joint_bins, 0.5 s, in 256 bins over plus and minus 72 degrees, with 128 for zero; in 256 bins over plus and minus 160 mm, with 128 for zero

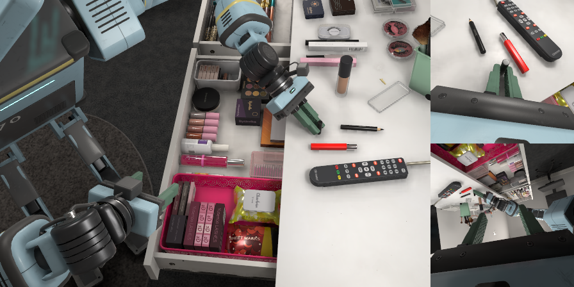R joints 113 6 -59 71 -63 84 126, 501 112 1006, -41 71 -57, -87 -50 0, 60. L joints -24 73 35 119 -158 34 62, 480 543 778, 80 17 -57, 21 -98 1, 11. Torso joints 316. Camera 962 -23 1748, -50 30 -81, 61 79 -9

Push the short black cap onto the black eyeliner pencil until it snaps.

128 128 128 128 128 128 128 140 121 126 145 136 145 132 112 0 128
